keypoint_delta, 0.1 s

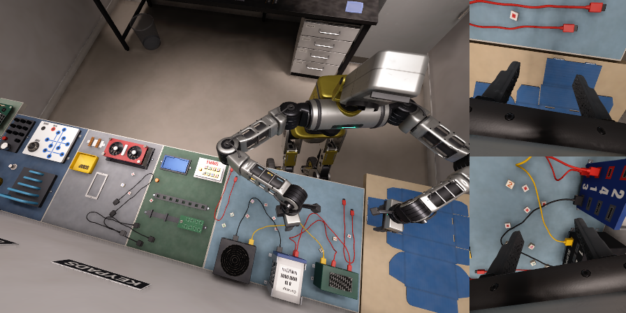R 155 882 63, 1 97 -24, 12 -24 -96, 72. L 546 952 63, -1 100 -7, 34 7 94, 74. Base. Camera 1935, -5 94 34, 100 5 0

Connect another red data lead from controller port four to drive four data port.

R495499497490500503514504507 L495505495509497497487503518 B500500500
